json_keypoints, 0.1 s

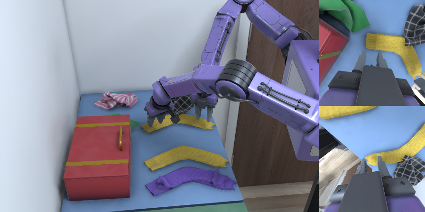R 398 -161 73, -3 -8 -100, 96 -29 -1, 34. L 588 -117 72, 22 -33 -92, -82 -57 0, 33. Base. Camera 435 950 890, 10 -82 -57, -99 -11 -2
{"right": {"points": [401.5, -151.1, 192.7, 372.0, -153.5, 73.4, 423.4, -168.8, 73.0]}, "left": {"points": [561.2, -77.7, 181.9, 566.1, -131.9, 71.7, 609.9, -101.5, 71.5]}, "base": [0.0, 0.0, 0.000]}

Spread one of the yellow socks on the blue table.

{"right": {"points": [407.5, -177.1, 168.8, 377.8, -180.2, 49.5, 429.2, -195.4, 49.1]}, "left": {"points": [566.8, -103.2, 158.7, 572.1, -158.6, 49.1, 615.9, -128.3, 48.8]}, "base": [0.1, 0.0, 0.000]}
